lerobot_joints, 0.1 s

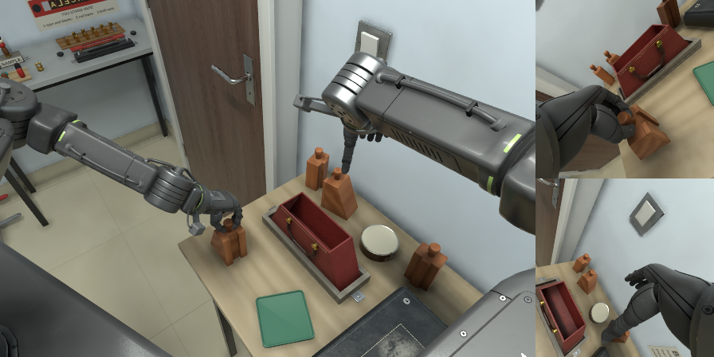R joints 115 33 -108 101 74 -68 73, 577 -94 1130, 0 0 -100, 100 0 0, 81, tips 13 -10 103, 18 89 104, 3 90 105, -11 90 102, -24 88 86. L joints 90 48 -122 120 31 -46 78, 470 132 895, 0 0 -100, -92 39 0, 11, tips 13 -28 103, 20 -52 105, 5 -51 104, -8 -34 54, -18 -33 49. Torso joints 771. Base. Camera 92 -211 1550, 60 37 -71, 50 -87 -3
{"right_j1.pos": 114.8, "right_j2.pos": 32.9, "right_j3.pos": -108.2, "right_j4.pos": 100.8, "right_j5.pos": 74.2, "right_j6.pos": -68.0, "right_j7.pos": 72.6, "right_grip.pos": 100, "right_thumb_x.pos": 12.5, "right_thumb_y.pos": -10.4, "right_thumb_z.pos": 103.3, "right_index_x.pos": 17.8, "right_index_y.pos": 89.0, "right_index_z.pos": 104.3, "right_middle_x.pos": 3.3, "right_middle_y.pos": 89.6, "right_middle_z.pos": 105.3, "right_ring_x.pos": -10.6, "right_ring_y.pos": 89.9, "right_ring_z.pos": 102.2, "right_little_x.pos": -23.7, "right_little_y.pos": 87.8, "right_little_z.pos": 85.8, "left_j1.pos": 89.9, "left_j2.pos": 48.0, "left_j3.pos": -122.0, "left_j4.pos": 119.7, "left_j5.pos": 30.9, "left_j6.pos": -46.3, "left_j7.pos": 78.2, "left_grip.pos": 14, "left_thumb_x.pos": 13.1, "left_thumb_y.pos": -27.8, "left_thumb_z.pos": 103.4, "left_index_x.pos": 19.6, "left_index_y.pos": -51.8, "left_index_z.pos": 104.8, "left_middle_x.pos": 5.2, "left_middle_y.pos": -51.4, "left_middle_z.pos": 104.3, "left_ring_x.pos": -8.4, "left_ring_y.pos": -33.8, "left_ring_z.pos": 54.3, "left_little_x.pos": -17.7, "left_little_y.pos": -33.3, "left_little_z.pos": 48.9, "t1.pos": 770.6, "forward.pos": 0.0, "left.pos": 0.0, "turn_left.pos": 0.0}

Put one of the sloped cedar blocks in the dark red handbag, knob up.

{"right_j1.pos": 115.3, "right_j2.pos": 37.1, "right_j3.pos": -108.4, "right_j4.pos": 103.5, "right_j5.pos": 74.4, "right_j6.pos": -66.8, "right_j7.pos": 69.3, "right_grip.pos": 100, "right_thumb_x.pos": 12.5, "right_thumb_y.pos": -10.3, "right_thumb_z.pos": 103.3, "right_index_x.pos": 17.8, "right_index_y.pos": 89.0, "right_index_z.pos": 104.3, "right_middle_x.pos": 3.3, "right_middle_y.pos": 89.6, "right_middle_z.pos": 105.3, "right_ring_x.pos": -10.6, "right_ring_y.pos": 89.9, "right_ring_z.pos": 102.2, "right_little_x.pos": -23.7, "right_little_y.pos": 87.8, "right_little_z.pos": 85.8, "left_j1.pos": 94.0, "left_j2.pos": 48.2, "left_j3.pos": -123.3, "left_j4.pos": 121.6, "left_j5.pos": 33.8, "left_j6.pos": -46.8, "left_j7.pos": 77.9, "left_grip.pos": 0, "left_thumb_x.pos": 13.8, "left_thumb_y.pos": -36.1, "left_thumb_z.pos": 101.7, "left_index_x.pos": 18.6, "left_index_y.pos": -45.8, "left_index_z.pos": 103.7, "left_middle_x.pos": 5.2, "left_middle_y.pos": -47.5, "left_middle_z.pos": 103.4, "left_ring_x.pos": -8.4, "left_ring_y.pos": -33.8, "left_ring_z.pos": 52.3, "left_little_x.pos": -17.5, "left_little_y.pos": -33.2, "left_little_z.pos": 47.8, "t1.pos": 770.6, "forward.pos": -0.1, "left.pos": 0.2, "turn_left.pos": 0.0}
